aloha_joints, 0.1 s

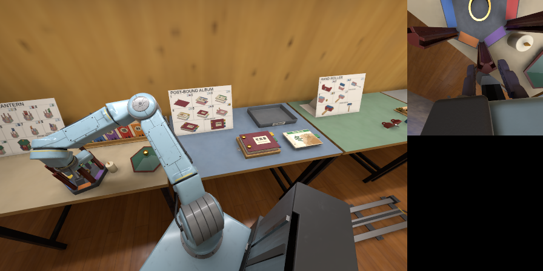R joints -150 -61 -102 99 -97 82 37, 610 119 136, 21 1 -98, 8 -100 0, 38. Torso joints 528. Camera -18 114 679, 37 -62 -69, -86 -52 0
[-2.613, -1.066, -1.779, 1.727, -1.691, 1.426, 0.649, 0.52, 0.528]

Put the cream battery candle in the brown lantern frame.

[-2.593, -1.020, -1.751, 1.752, -1.655, 1.442, 0.518, 0.80, 0.528]
